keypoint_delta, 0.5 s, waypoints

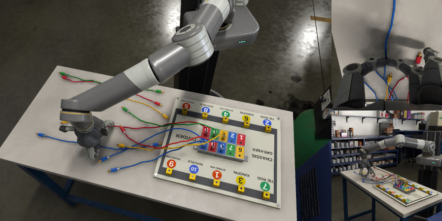R -270 892 444, 0 100 8, 12 -8 99, 0, tips 0 -12 159, 30 103 173, 0 7 162, -30 104 172. Base. Camera 919, 0 83 56, 100 0 0

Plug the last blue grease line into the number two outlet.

R458481514462497492466499492t500510494i500497502m500484490r500492504 B500500500
